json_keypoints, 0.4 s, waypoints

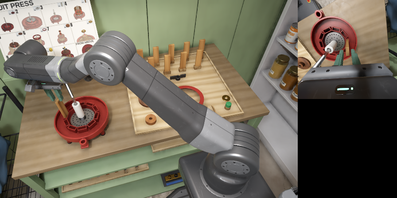R 513 540 192, 0 0 -100, 32 95 0, 24. Base. Camera -163 300 833, 64 -14 -75, -27 -96 -5
{"arm": {"points": [513.2, 540.7, 312.0, 506.0, 519.7, 192.0, 520.1, 561.2, 191.9]}, "base": [0.0, 0.0, 0.000]}

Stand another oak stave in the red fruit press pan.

{"arm": {"points": [556.1, 494.1, 356.9, 553.9, 472.0, 237.0, 558.2, 515.6, 236.9]}}
